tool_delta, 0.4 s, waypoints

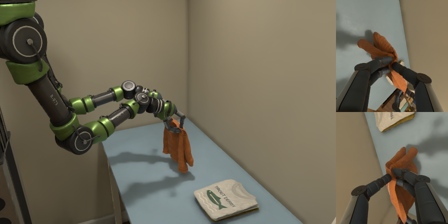R 34 616 1242, 49 85 18, -83 52 -20, 2, tips 0 -9 141, 12 9 145, -12 11 145. L -25 616 1388, 60 80 -8, 79 -60 -10, 0, tips 0 7 141, 12 -8 144, -12 -8 144. Base. Camera 1693, -1 39 92, 100 3 0

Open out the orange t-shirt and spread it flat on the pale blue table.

R543630419471498499498t500517491i500483492m500483492 L402402428529491504501t500483490i500515493m500516492 B500500500
